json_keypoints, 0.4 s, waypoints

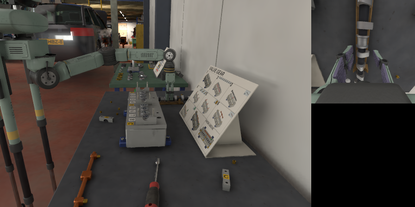R 872 141 51, 0 1 -100, -9 100 1, 54. Base. Camera 681 -1053 418, 9 94 -33, 100 -9 2
{"arm": {"points": [872.6, 139.9, 170.8, 875.7, 104.3, 50.3, 869.2, 178.4, 51.2]}, "base": [0.0, 0.0, 0.000]}

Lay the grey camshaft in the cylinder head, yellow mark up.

{"arm": {"points": [872.7, 140.1, 156.8, 875.7, 104.3, 36.4, 869.3, 178.4, 37.2]}, "base": [0.1, -0.2, 0.000]}
